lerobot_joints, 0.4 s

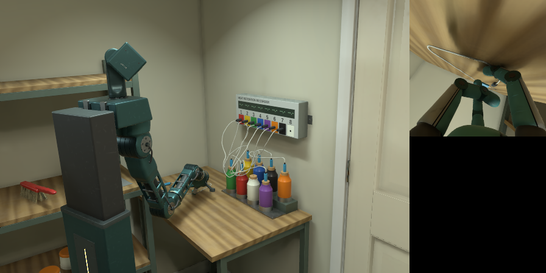R joints -10 18 95 1 -55 -124, 610 173 26, 36 62 -70, -87 49 -1, 30, tips 0 29 106, 18 10 153, -17 10 153. Torso joints 596. Base. Camera -727 -948 755, 77 59 -25, 60 -80 -5
{"j1.pos": -9.6, "j2.pos": 17.7, "j3.pos": 95.4, "j4.pos": 1.2, "j5.pos": -55.1, "j6.pos": -124.1, "grip.pos": 20, "thumb_x.pos": 0.0, "thumb_y.pos": 29.2, "thumb_z.pos": 106.0, "index_x.pos": 17.7, "index_y.pos": 10.2, "index_z.pos": 152.5, "middle_x.pos": -17.4, "middle_y.pos": 10.1, "middle_z.pos": 152.8, "t1.pos": 596.2, "forward.pos": 0.0, "left.pos": 0.0, "turn_left.pos": 0.0}

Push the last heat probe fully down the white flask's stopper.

{"j1.pos": -0.6, "j2.pos": 9.2, "j3.pos": 108.1, "j4.pos": 7.3, "j5.pos": -62.5, "j6.pos": -129.3, "grip.pos": 23, "thumb_x.pos": 0.0, "thumb_y.pos": 29.1, "thumb_z.pos": 106.0, "index_x.pos": 22.7, "index_y.pos": 13.2, "index_z.pos": 155.5, "middle_x.pos": -17.5, "middle_y.pos": 9.7, "middle_z.pos": 152.9, "t1.pos": 596.0, "forward.pos": 0.1, "left.pos": 0.0, "turn_left.pos": 0.0}
